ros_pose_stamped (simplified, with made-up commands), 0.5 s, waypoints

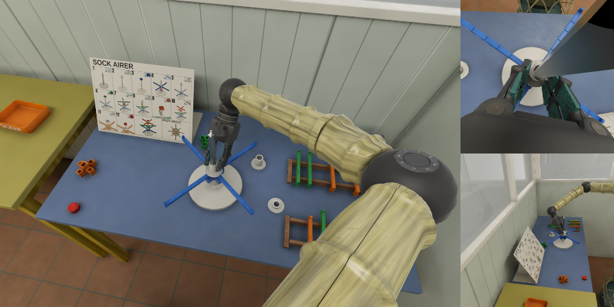R 707 -146 885, -48 13 -87, 27 96 -1, 32. Camera 273 -302 1552, 58 14 -80, 25 -97 1
pose: {position: {x: 0.7068, y: -0.1461, z: 0.8850}, orientation: {x: -0.132, y: -0.957, z: -0.032, w: 0.255}}
gripper: {position: 0.0324}

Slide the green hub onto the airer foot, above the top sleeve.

pose: {position: {x: 0.7101, y: -0.1467, z: 0.8885}, orientation: {x: -0.132, y: -0.957, z: -0.032, w: 0.256}}
gripper: {position: 0.0468}
